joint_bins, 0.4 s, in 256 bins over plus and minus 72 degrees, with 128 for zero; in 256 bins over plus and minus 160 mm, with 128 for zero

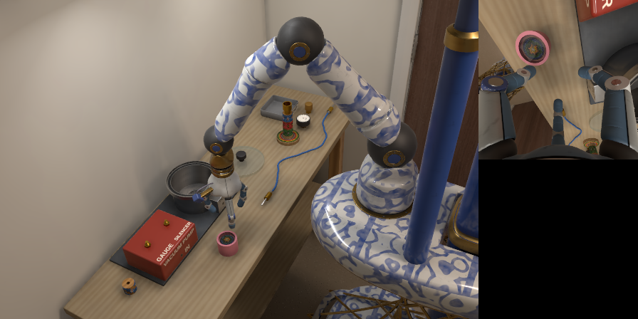R joints -23 32 0 117 1 31 70, 436 165 82, 0 1 -100, 68 -73 0, 75, tips 0 -48 147, 38 22 147, -38 22 147. Torso joints 565. Base. Camera -144 919 1066, 44 -63 -64, -86 -51 -9

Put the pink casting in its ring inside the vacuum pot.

127 127 129 128 127 129 127 144 128 128 128 128 128 128 128 128 128 128 128 128 128
